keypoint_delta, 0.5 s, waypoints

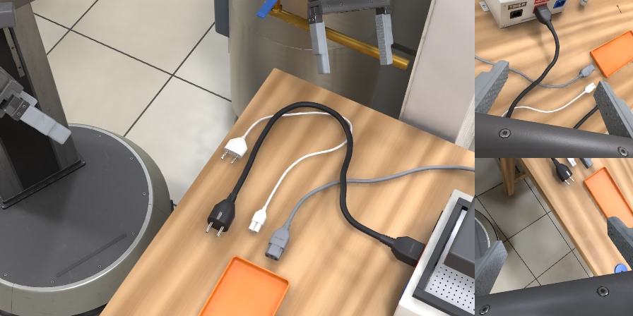R -264 830 625, 58 81 0, 55 -40 -73, 110. L 169 874 759, 13 65 -74, -92 -19 -33, 94. Camera 1900, 0 83 56, 100 0 0

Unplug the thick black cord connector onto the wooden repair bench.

R499500500500500499500500499 L467539370614528519542500581
